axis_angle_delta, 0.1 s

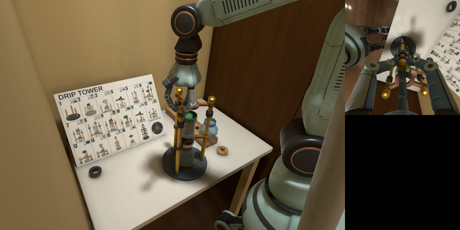R 307 80 317, 0 0 -100, 90 -43 0, 20, tips 0 -18 146, 16 9 146, -15 9 146. Base. Camera 15 539 659, 48 -67 -56, -80 -60 4

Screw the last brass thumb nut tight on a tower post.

position: 0.0 0.0 0.1; rotation: 0.00 0.00 -1.00 28.0; gripper: 0.5; thumb: 0.0 1.2 -0.5; index: -1.7 -0.8 -0.9; middle: 1.5 -0.9 -0.8
